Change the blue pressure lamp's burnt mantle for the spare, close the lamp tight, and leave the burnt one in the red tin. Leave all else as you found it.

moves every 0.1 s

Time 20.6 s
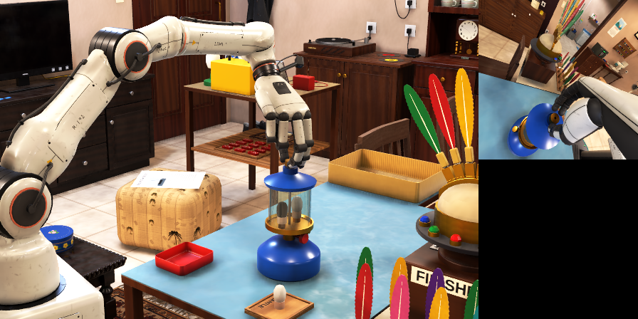C517 R528622649500600500545500411031t521540677i533593679m509592678r486557594l470556584e439555600

Rt500506500i500493500m500495500
R499499499500499500500t500506500m500495500
Rt500501499i500493499m500495500
R500499498500499500500t500500499i500493499m500495500
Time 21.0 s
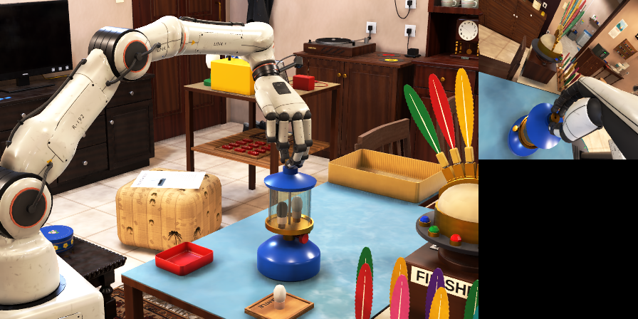C517 R528623649500600500546500411021t521544677i534586679m509587678r486557594l470556584e439555599

R500499498500498500500i500498500m500495500
R499499499500494500500t500502500i500499500m500500499
R499499499500489500500t501511497i499496498m500498498r500500498l500500498
R499498499500479500500t501518495i498492497m500495497r500500496l501500496
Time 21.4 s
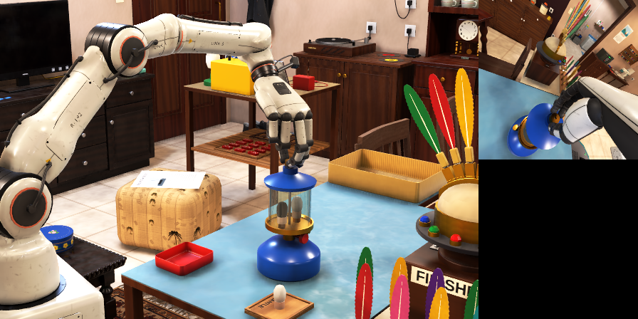C517 R528623649500600500554500416020t522543677i534584678m509585677r486557594l470556584e437552597

R500498498501469500500t501518495m500493497r500500496l501501496
R500498498501463500500t501519495i498491497m500492497r500500496l501501496
R500498498501460499500t501521494i498489497m499491497r500500496l501501497
R500498498501458499500t501522493i498489496r500500496l501501497
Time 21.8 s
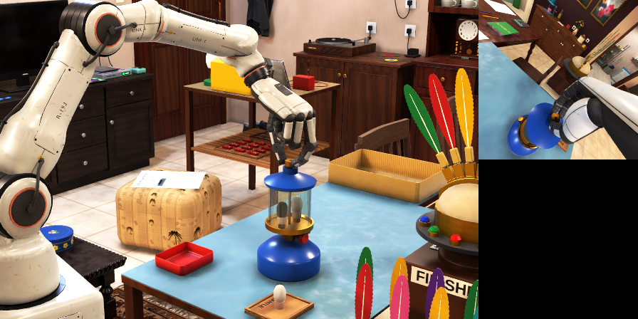C517 R528623649499600499590500456018t522545676i533584678m509584677r486557588l470557579e427539585

R500498498501456500500r500501496l500501497
R500498498502457500500r500501496l500501497
R500498498502463499500r499501496l500501497
R499498498502469499500
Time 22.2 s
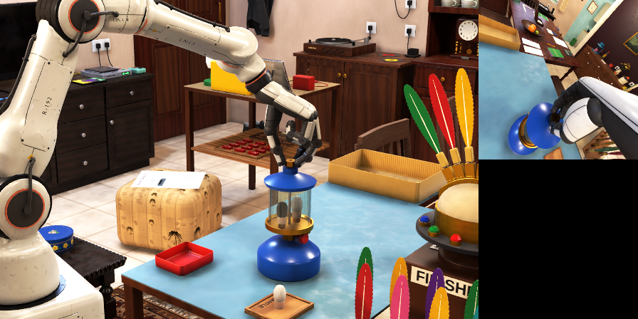C517 R528623649500600499599501516017t521545676i533584678m508583677r486558583l470558574e422532574

R500498498502472500500r499501497l500501498
R500498498501475500500
R500498498501477500500r500502498
R500498498501478501500
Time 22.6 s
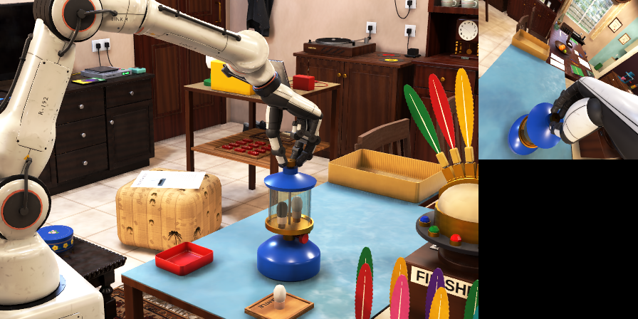C517 R528623649500600499584500554017t521546676i534584678m508583677r486559580l469559573e422532570

R500498498502478501500
R500498498502477500500
R500498498501476500500
R500498499501474501500
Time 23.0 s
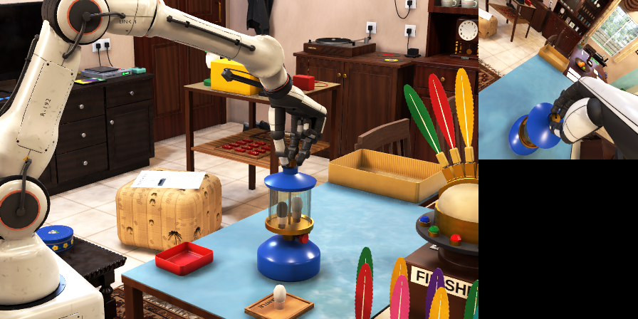C517 R528623649501600499565500576017t521546676i534584678m508584677r486560580l469559572e426533569

R500498499501472501500
R500498498501468501500
R500499499501465501500
R500499499501464501500
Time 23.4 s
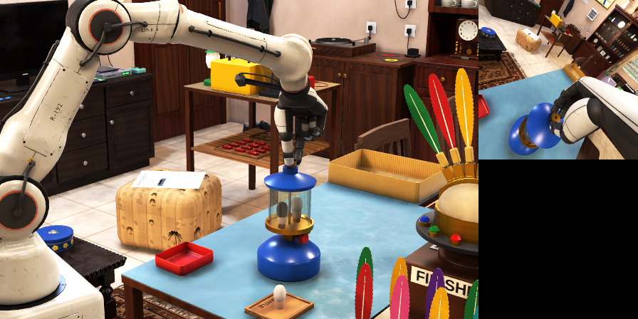C517 R528623649501600500518500598017t521546676i534584678m508583677r486560580l469559572e437538571

R500499499500462501500
R500499499500465502500
R500499499500475502500
R500499499500484501500
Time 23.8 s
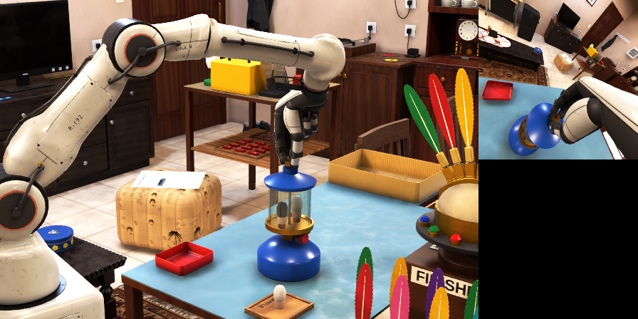C517 R528623649501600500469500595016t521546676i534584678m508584677r486560580l469559572e450549576

hold
R499499499500498501500
Rt502517495i498490497m500493497r500501499
Rt502513496i499491497m501495497
